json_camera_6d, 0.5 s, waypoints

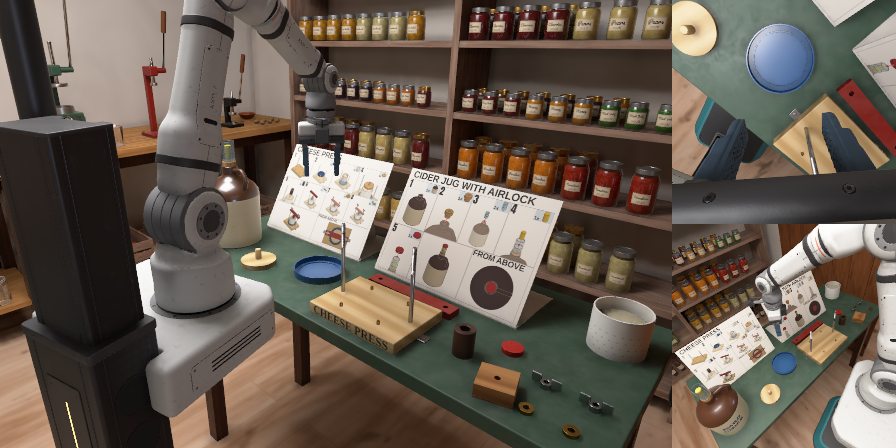R -36 -134 1212, 0 94 35, 100 -3 9, 64. Base. Camera 1378, 0 -93 -36
{"arm": {"position": [-0.036, -0.134, 1.212], "rotation": [-0.096, -0.353, 0.931, 0.995, -0.033, 0.090], "gripper": 0.064}, "base": [0.000, 0.000, 0.000]}

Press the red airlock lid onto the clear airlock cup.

{"arm": {"position": [0.110, -0.037, 1.112], "rotation": [-0.096, -0.345, 0.934, 0.995, -0.034, 0.090], "gripper": 0.064}, "base": [0.000, 0.000, 0.000]}
